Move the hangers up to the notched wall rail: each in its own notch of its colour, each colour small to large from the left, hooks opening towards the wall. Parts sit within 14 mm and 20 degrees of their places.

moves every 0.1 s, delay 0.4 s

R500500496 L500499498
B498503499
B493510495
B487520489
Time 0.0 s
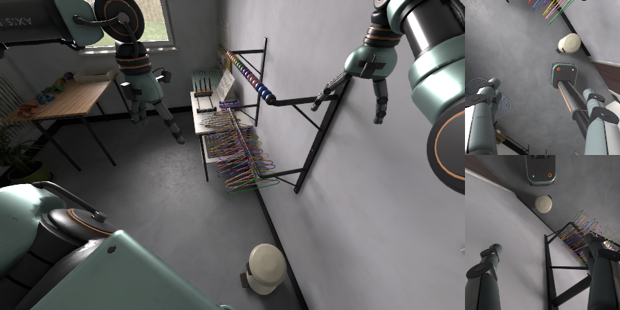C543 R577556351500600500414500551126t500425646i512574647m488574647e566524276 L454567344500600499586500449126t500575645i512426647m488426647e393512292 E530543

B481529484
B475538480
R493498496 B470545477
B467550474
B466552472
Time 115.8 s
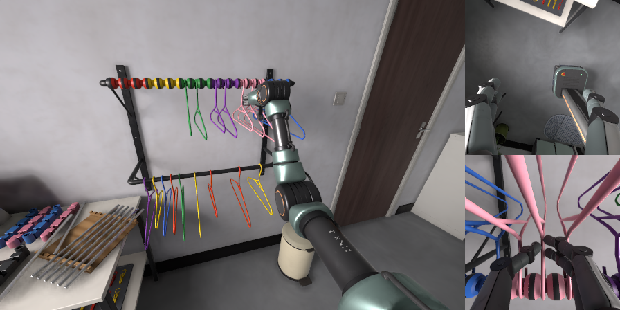C523 R524520443481519596402500480004t500489646i512510647m488510647e546573341 L379574243501600500587500550126t500575645i512426647m488426647e393519165 E470523

hold
hold
hold
hold
hold
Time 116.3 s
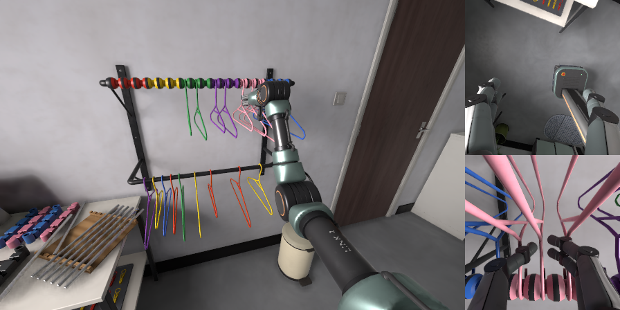C523 R524520443481519596402500480016t500483646i512516647m488516646e546573341 L379574243501600500587500550126t500575645i512426647m488426647e393519165 E470523

hold
R503498491
R504496483
R506494475
R508494468
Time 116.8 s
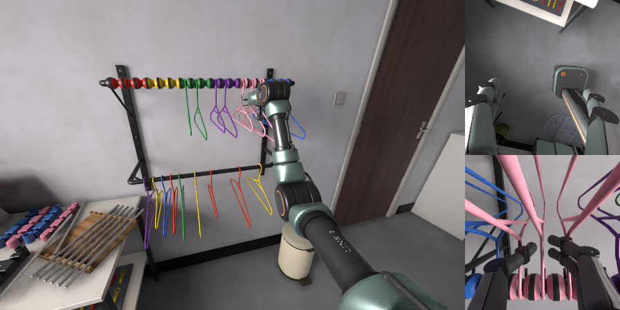C523 R524520443481519596402500480016t500483646i512516647m488516646e546573341 L379574243501600500587500550126t500575645i512426647m488426647e393519165 E470523

R506497463
R502503460
R499513456500500501500
R495522453
R493531455
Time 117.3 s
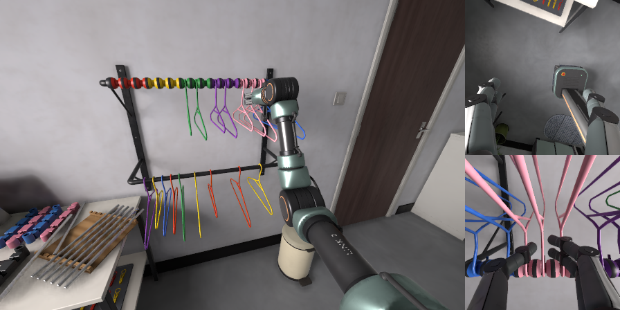C523 R526518431481519596402500480016t500483646i512516647m488516646e549577341 L379574243501600500587500550126t500575645i512426647m488426647e393519165 E470523

R494536461500500500500
R495544469
R498550479501500501500
R502553492
R506553503500499500500
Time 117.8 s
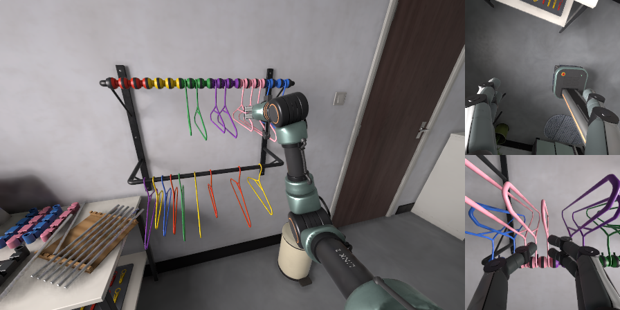C523 R524529407481518596402500481016t500483646i512516647m488516646e556591337 L379574243501600500587500550126t500575645i512426647m488426647e393519165 E470523

R509553512500498500500
R512550517500498500500
R514548521
R515546524500498500500
R515547526
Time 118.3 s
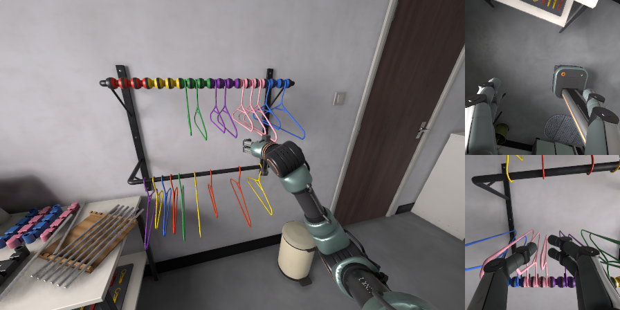C523 R524557402480517597402500480017t500483646i512516647m488516646e576609324 L379574243501600500587500550126t500575645i512426647m488426647e393519165 E470523

R516546526500498500500
R516545526
R516543527500499500500
R516545529500498500500
R514542529
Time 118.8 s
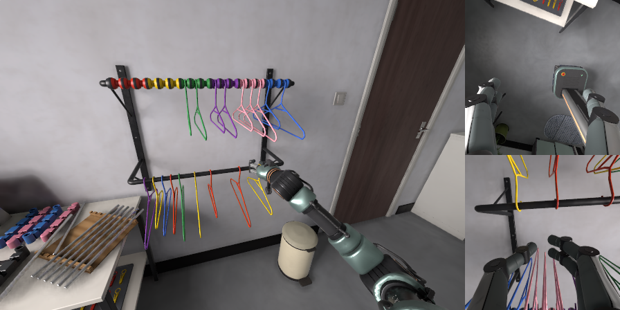C523 R531584415478517596403500477017t500483646i512516647m488516646e596609311 L379574243501600500587500550126t500575645i512426647m488426647e393519165 E470523

R512540531500499500500
R510537532500499500500
R506528530501499500500
R502519526501499500500
R499508514
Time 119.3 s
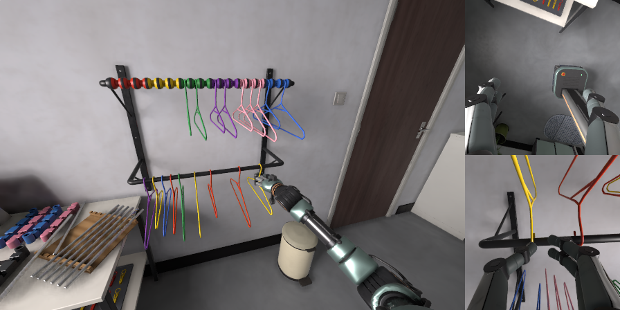C523 R539609431475517595403499474017t500483646i512516647m488516646e593615307 L378574243501600500587500550126t500575645i512426647m488426647e393519165 E470523

hold
hold
hold
R499500507499500499500t500505500i500495500m500496500
R497502513t500506500i500494500m500495500
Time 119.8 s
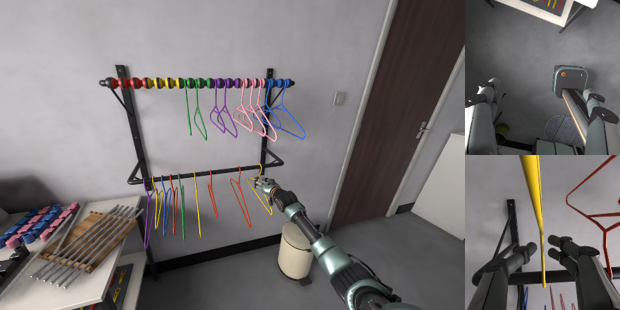C523 R541620444473516595404500473017t500483646i512516647m488516646e581619312 L379574243501600500587500550126t500575645i512426647m488426647e393519165 E470523

R497500510t500506500i500494500
R499499503t500506500i500494500m500495500
Rt500506500i500494500m500495500
Rt500501499i500497499m500495500
Rt500503498i500497498m500499499
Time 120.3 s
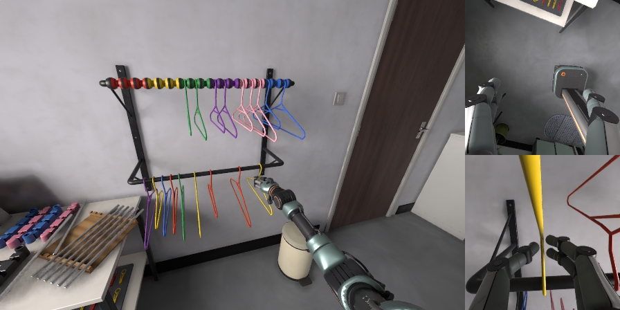C523 R540621447473517595404500473008t500487646i512512647m488513647e577618315 L379574243501600500587500550126t500575645i512426647m488426647e393519165 E470523

Rt500507497i500495498m500497498
R501498499t500509497i500495498m500496498
R501492497500501500500
R502485494t500507497m500495498
R503479491500501500500t500506497
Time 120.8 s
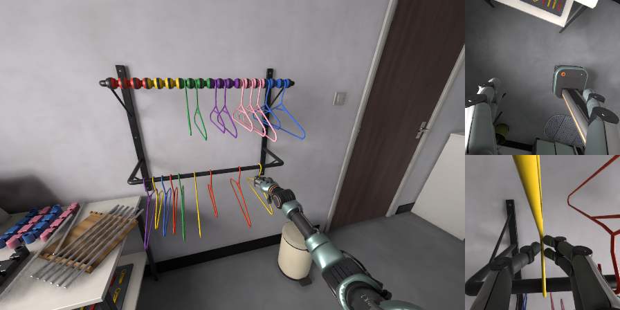C523 R540621448473517595404500473002t500489646i512509647m488509647e576618316 L379574243500600500587500550126t500575645i512426647m488426647e393519165 E470523

R503477487
R505479481500501500500
R506483475
R503484471498501499500
R498482470496501499500
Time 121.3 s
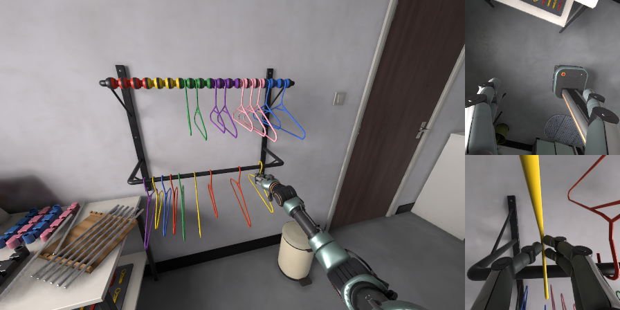C523 R541615445475517595403500474001t500491646i512509647m488510647e579617315 L379574243501600500587500550126t500575645i512426647m488426647e393519165 E470523

R492477467495501499500
R486474464494502498500
R483473463493502498500
R483473463492501498500
R483472462492501498500
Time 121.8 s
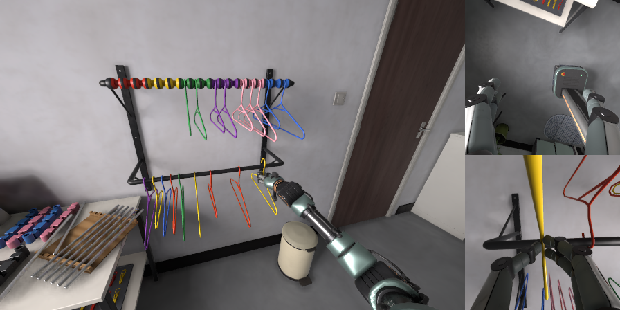C523 R542605431477522595403501476001t500491646i512509647m488510647e593613309 L379574243501600500587500550126t500575645i512426647m488426647e393519165 E470523

R483472462493501499500
R483473463494500499500
R484473465495499499500
R485474468497497500500
R486477474499497500500
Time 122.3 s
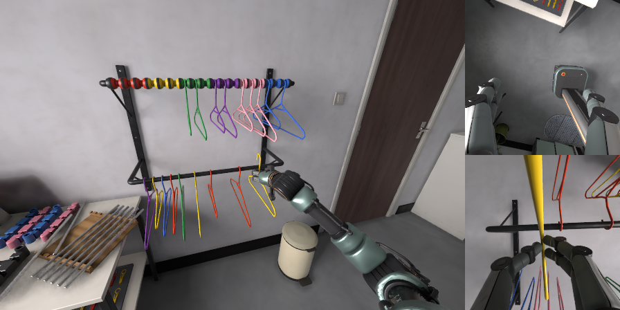C523 R532591410481535592402501479001t500491646i512509647m488510647e597608311 L379574243501600500587500550126t500575645i512426647m488426647e393519165 E470523

R491485484
hold
hold
hold
hold
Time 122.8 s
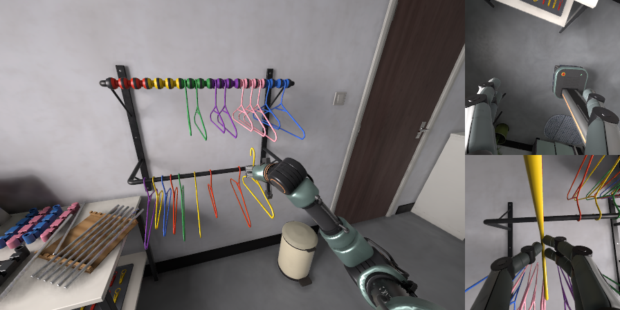C523 R524578394478540589403501476001t500491646i512509647m488510647e589609317 L379574243500600500587500550126t500575645i512426647m488426647e393519165 E470523

hold
B501504500
B503514501
B506528502
B510542503
B512552504
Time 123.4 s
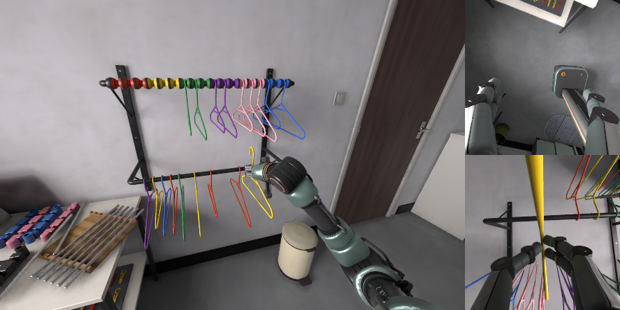C523 R523578394478541589403501476001t500491646i512509647m488510647e587609317 L379574243501600500587500550126t500575645i512426647m488426647e393519165 E470523

B512556504
B512556504
B511550504
B509539503
Rt500506498m500494498 B506526502
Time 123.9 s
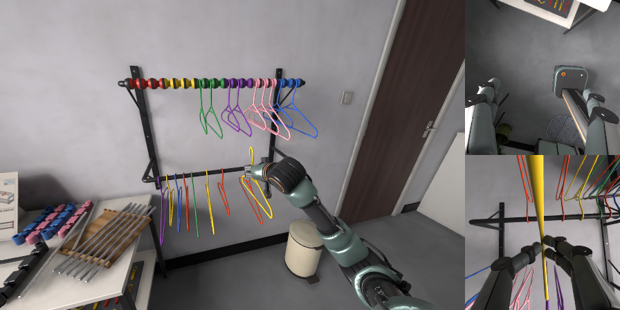C523 R523578394478541589403501476001t500491646i512509647m488510647e586610317 L378574243500600500587500550126t500575645i512426647m488426647e392519165 E470523

B503512501
hold
hold
hold
hold
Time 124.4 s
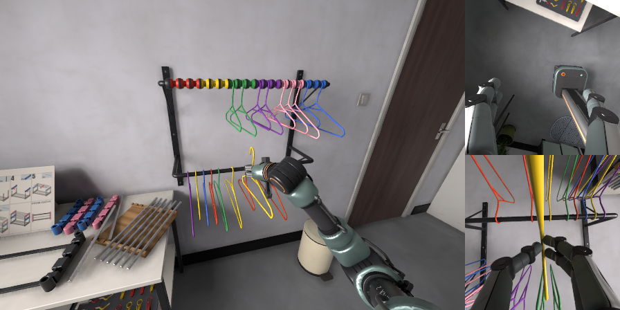C523 R524577394479541589403501476001t500491646i512509647m488510647e589609318 L379574243501600500587499550126t500575645i512426647m488426647e395519166 E470523

hold
hold
hold
hold
hold
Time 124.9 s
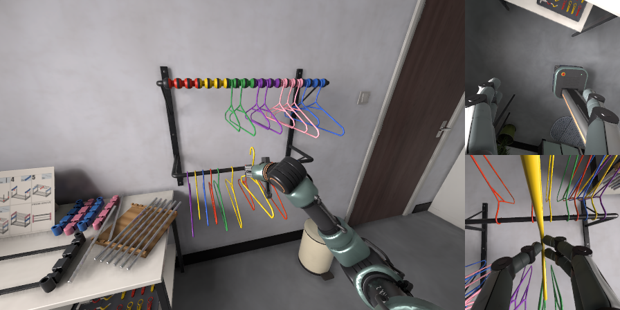C523 R523578394478541589403501476001t500491646i512509647m488509647e587609317 L378574243500600500587500550126t500575645i512426647m488426647e392519165 E470523

R491486495501500500500
R481472492503500500500
R474462494504500501500
R471457497505500501500
R472455503505500500500
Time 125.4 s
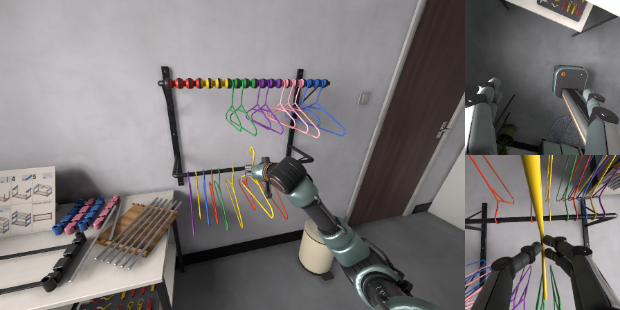C523 R523578394478541589403501476001t500491646i512509647m488509647e587609317 L379574243501600500587500550126t500575645i512426647m488426647e393519165 E470523

R475455510505500501500
R478455516505501501500
R480455520505501501500
R481455523505501502500
R482455525505501502500
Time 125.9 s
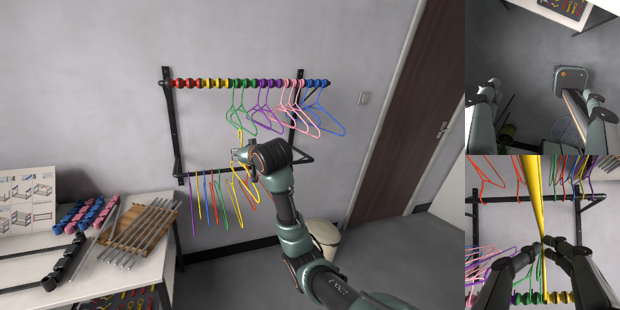C523 R510558393477534591403502475001t500491646i512509647m488509647e548612326 L379574243501600500587500550126t500575645i512426647m488426647e393519165 E470523

R484457525505500501500
R484456526505500501500
R485458527504501502500
R486462528504501502500
R488470527504500501500
